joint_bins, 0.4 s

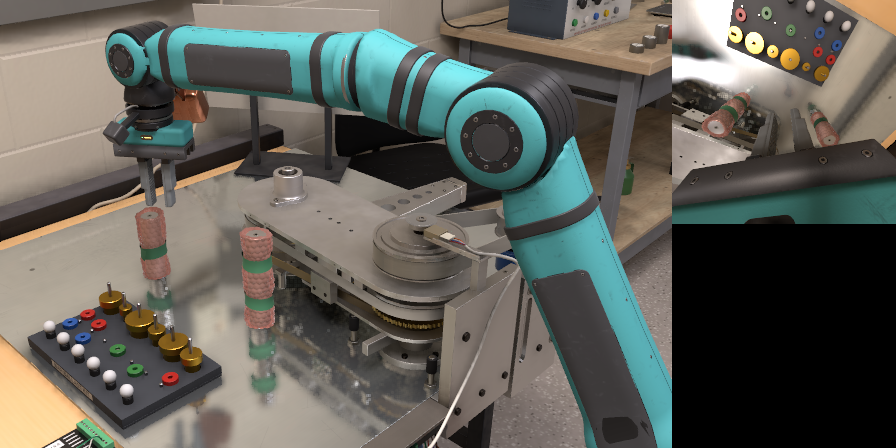R joints 47 23 71 0 86 67, 629 -600 229, 0 1 -100, 91 -41 0, 20. Base. Camera 638 534 730, -22 -87 -45, -97 25 0

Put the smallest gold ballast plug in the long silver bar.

123 135 132 129 116 187 47 128 128 128
